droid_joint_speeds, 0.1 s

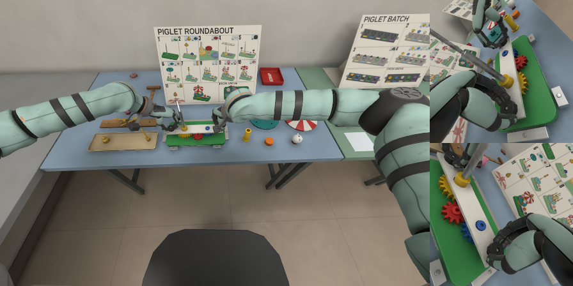R joints 89 41 -84 98 68 -65 80, 549 -9 54, -1 -1 -100, 88 47 -2, 19, tips 14 25 104, 20 56 105, 5 57 105. L joints 68 66 -65 98 108 -52 -8, 541 180 54, 0 0 -100, -46 89 0, 22, tips 12 -21 105, 20 -55 105, 6 -56 105. Torso joints 192. Base. Head 1 46. Camera 171 2 517, 54 1 -84, 2 -100 0

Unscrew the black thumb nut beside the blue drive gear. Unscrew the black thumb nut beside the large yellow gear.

[0.00, 0.10, 0.01, -0.53, 1.75, 0.99, -3.65, 0.96, 0.002, 0.030, -0.014, -0.003, -0.011, -0.003, 0.000, -0.021, -0.003, 0.09, 0.15, -0.23, 0.38, -1.05, 0.37, 1.52, 0.95, 0.011, -0.063, -0.041, -0.001, 0.026, -0.014, 0.000, 0.027, -0.023, 0.000, 0.000, 0.000, 0.00, 0.00, 0.00]
